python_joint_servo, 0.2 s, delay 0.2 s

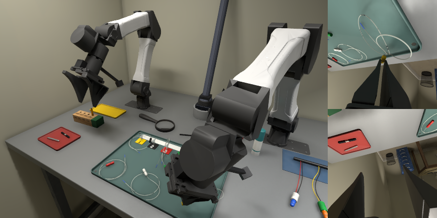R joints -2 -21 123 37 90 2, 366 -309 148, 67 -2 -74, 6 100 3, 75. L joints 16 32 83 45 64 -29, 482 121 44, 18 -51 -84, 78 60 -19, 7. Camera 751 217 422, -77 -44 -46, -49 87 -1
right.servo_j([-0.040, -0.374, 2.140, 0.643, 1.562, 0.036])
right.gripper.move(0.075)
left.servo_j([0.279, 0.556, 1.442, 0.783, 1.119, -0.497])
left.gripper.move(0.007)

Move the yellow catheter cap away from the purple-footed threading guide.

left.servo_j([0.274, 0.598, 1.495, 0.709, 1.051, -0.611])
left.gripper.move(0.004)
